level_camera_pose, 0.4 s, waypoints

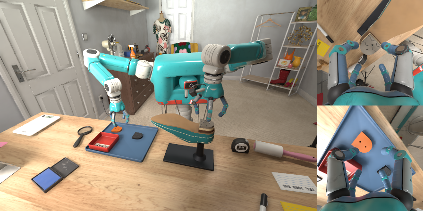R -247 463 734, 0 100 0, 95 0 -30, 70, tips 0 -42 123, 41 0 123, 0 42 123, -41 0 123. L 179 300 506, 0 100 1, -96 0 28, 70, tips 0 41 123, 42 0 123, 0 -42 123, -42 0 123. Base. Camera 543, -2 46 89, 100 5 0
R438616433500600500595500470070t500500500i500500500m500500500r500500500 L545575377500600501404500528070t500500500i500500500m500500500r500500500 B500500500

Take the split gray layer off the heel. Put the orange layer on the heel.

R431620438499600500596500471071t500499500 L544576376501600500404501529070t500501500i500500499m500500499r500500499
